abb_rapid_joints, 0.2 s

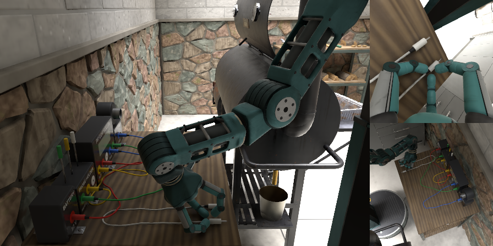R joints -18 28 56 -27 -108 -110, 390 88 892, -59 6 -81, -32 90 30, 17, tips 0 -17 136, 15 8 136, -14 8 136. Torso joints 814. Base. Camera 493 626 1354, -8 -93 -37, -100 9 -2
MoveAbsJ [-18.1,27.6,56.2,-27.0,-108.1,-110.4], vmax, fine, tool0;
g_MoveTo 16.6;
Set_thumb [0.0,-16.8,136.3];
Set_index [14.5,8.4,136.4];
Set_middle [-14.1,8.1,136.4];
Set_torso [813.6];
Set_base [0.0,0.0,0.0];

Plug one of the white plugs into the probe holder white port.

MoveAbsJ [-18.1,27.9,54.6,-26.8,-106.9,-109.7], vmax, fine, tool0;
g_MoveTo 17.1;
Set_thumb [0.0,-16.6,136.2];
Set_index [14.7,8.6,136.5];
Set_middle [-14.3,8.2,136.5];
Set_base [-0.1,0.0,0.0];
